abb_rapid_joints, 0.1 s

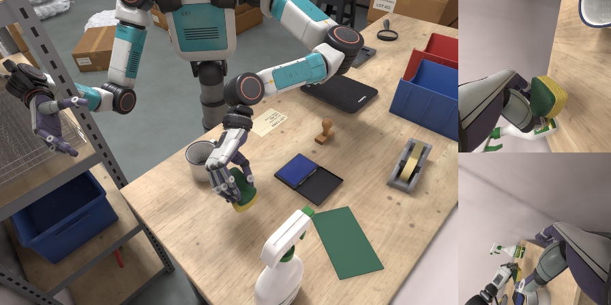R joints 29 17 22 107 70 -86 71, 558 -229 237, 19 98 -1, 90 -17 -41, 93, tips 15 -10 122, 21 103 119, 4 105 123, -13 105 119, -28 102 98. L joints 73 40 -73 99 36 -57 -5, 662 128 120, 56 38 -73, -56 83 0, 37, tips 13 -14 123, 22 -67 123, 4 -64 124, -13 -57 120, -27 -58 108. Torso joints 434. Camera 1034 170 647, -68 -9 -73, -4 100 -8
T_ROB_R: MoveAbsJ [29.3,17.1,21.6,106.9,69.7,-85.9,71.2], vmax, fine, tool0;
T_ROB_R: g_MoveTo 93.1;
T_ROB_R: Set_thumb [14.8,-9.7,122.0];
T_ROB_R: Set_index [21.3,103.4,119.1];
T_ROB_R: Set_middle [3.9,105.1,122.9];
T_ROB_R: Set_ring [-12.6,105.4,119.5];
T_ROB_R: Set_little [-28.3,101.5,98.4];
T_ROB_L: MoveAbsJ [73.2,39.8,-73.4,98.8,35.8,-57.5,-4.6], vmax, fine, tool0;
T_ROB_L: g_MoveTo 36.8;
T_ROB_L: Set_thumb [13.4,-13.7,123.2];
T_ROB_L: Set_index [21.6,-66.9,123.4];
T_ROB_L: Set_middle [4.0,-64.2,124.3];
T_ROB_L: Set_ring [-12.7,-56.5,119.7];
T_ROB_L: Set_little [-27.2,-58.3,107.6];
Set_torso [434.0];

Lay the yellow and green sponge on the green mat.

T_ROB_R: MoveAbsJ [29.1,17.1,21.7,107.0,69.8,-86.0,71.3], vmax, fine, tool0;
T_ROB_L: MoveAbsJ [73.4,46.2,-73.4,94.7,47.0,-47.0,-18.0], vmax, fine, tool0;
T_ROB_L: g_MoveTo 21.7;
T_ROB_L: Set_thumb [14.7,-24.9,122.0];
T_ROB_L: Set_index [21.3,-62.2,123.1];
T_ROB_L: Set_middle [4.1,-60.6,123.2];
T_ROB_L: Set_ring [-12.6,-56.3,119.6];
T_ROB_L: Set_little [-27.1,-58.3,107.9];
